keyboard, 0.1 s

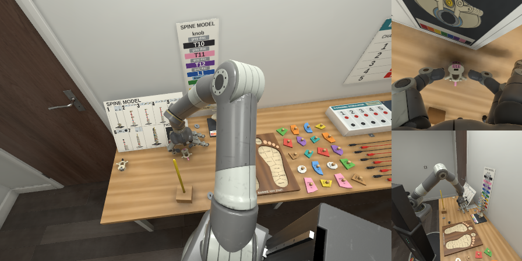R -128 825 544, 1 100 0, 93 -1 36, 48, tips 0 -37 158, 30 125 157, 0 35 161, -30 122 159. Base. Camera 858, -6 77 63, 100 8 0

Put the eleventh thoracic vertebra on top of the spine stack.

> f8 x1
